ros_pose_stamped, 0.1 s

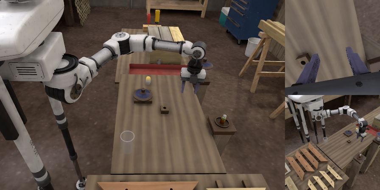R 785 176 113, 1 0 -100, 99 -14 1, 55. Base. Camera 479 -608 720, 7 77 -63, 100 -5 5
pose: {position: {x: 0.7852, y: 0.1758, z: 0.1133}, orientation: {x: 0.755, y: 0.656, z: 0.003, w: 0.001}}
gripper: {position: 0.0554}
base: {forward: 0.0000, left: 0.0000, turn_left: 0.000}

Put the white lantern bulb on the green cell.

pose: {position: {x: 0.7470, y: 0.2213, z: 0.1083}, orientation: {x: 0.731, y: 0.682, z: -0.001, w: 0.001}}
base: {forward: 0.0000, left: 0.0001, turn_left: 0.000}
